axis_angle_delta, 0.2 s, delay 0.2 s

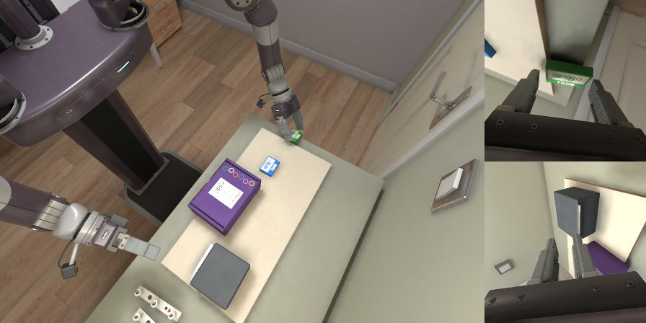R 458 -231 186, 81 21 -54, -53 -13 -84, 24. L 549 335 30, 62 -26 -74, 9 96 -27, 74. Base. Camera 681 -163 777, -27 36 -89, 83 55 -3

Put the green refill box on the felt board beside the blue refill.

right position: 0.0 0.0 0.0
left position: 0.3 -0.1 -0.7; rotation: 0.71 -0.25 0.66 0.1
base: 0.0 0.0 0.0
